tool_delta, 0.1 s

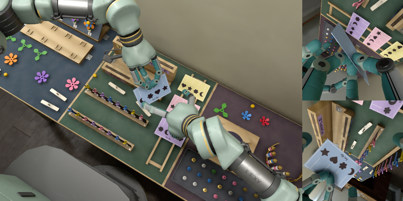R 72 693 232, -29 80 52, -69 20 -69, 135, tips 0 -76 147, 65 37 147, -66 38 146. L 16 666 309, 32 85 -42, -40 53 75, 0, tips 0 7 147, 6 -5 146, -6 -5 146. Base. Camera 897, 3 93 36, 100 -3 0

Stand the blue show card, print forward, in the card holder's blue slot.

R516504502501516518501i500500500m500500500 L496509497490507522500t500491495i490507494m510507494 B500500500
